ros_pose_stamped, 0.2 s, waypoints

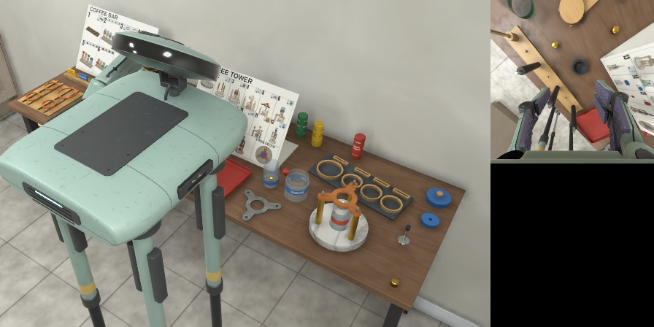R 493 397 195, 0 -2 -100, 81 -58 1, 76. Base. Camera -608 -697 1253, 63 40 -66, 55 -83 2
pose: {position: {x: 0.4928, y: 0.3974, z: 0.1949}, orientation: {x: 0.889, y: 0.458, z: -0.005, w: 0.007}}
gripper: {position: 0.0756}
base: {forward: 0.0000, left: 0.0000, turn_left: 0.000}

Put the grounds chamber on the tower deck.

pose: {position: {x: 0.4925, y: 0.5203, z: 0.1831}, orientation: {x: 0.875, y: 0.484, z: 0.000, w: 0.000}}
base: {forward: -0.0006, left: 0.0001, turn_left: 0.000}
